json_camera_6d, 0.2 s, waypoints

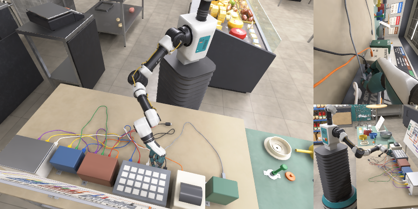R -7 316 863, -18 98 7, 98 19 -8, 1, tips 17 38 123, 15 63 126, 7 46 62, -10 43 55, -23 42 50. Base. Camera 910, 7 -65 -75
{"arm": {"position": [-0.007, 0.316, 0.863], "rotation": [0.089, -0.053, 0.995, 0.979, 0.189, -0.077], "gripper": 0.001, "thumb": [0.017, 0.038, 0.123], "index": [0.015, 0.063, 0.126], "middle": [0.007, 0.046, 0.062], "ring": [-0.010, 0.043, 0.055], "little": [-0.023, 0.042, 0.050]}, "base": [0.000, 0.000, 0.000]}

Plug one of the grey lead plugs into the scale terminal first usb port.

{"arm": {"position": [-0.007, 0.315, 0.866], "rotation": [0.092, -0.049, 0.995, 0.977, 0.197, -0.081], "gripper": 0.000, "thumb": [0.020, 0.072, 0.106], "index": [0.023, 0.024, 0.105], "middle": [0.007, 0.046, 0.062], "ring": [-0.010, 0.043, 0.055], "little": [-0.022, 0.042, 0.050]}, "base": [0.000, 0.000, 0.000]}
